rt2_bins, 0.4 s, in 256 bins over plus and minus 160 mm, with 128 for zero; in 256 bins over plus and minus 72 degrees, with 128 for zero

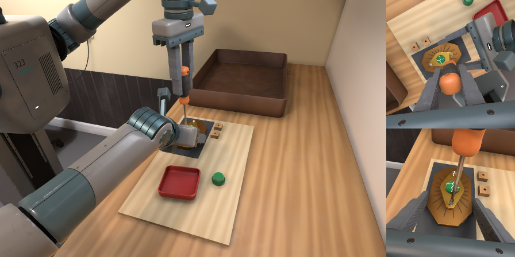R 583 -67 829, 16 76 -63, 98 -20 0, 88. L 579 -72 993, 0 0 -100, -49 -87 0, 33. Base. Camera 674 -622 1256, -10 81 -58, 99 11 -2

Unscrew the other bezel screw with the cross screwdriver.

0 128 128 128 128 128 128 100 130 129 128 127 129 43 255 128 128 128
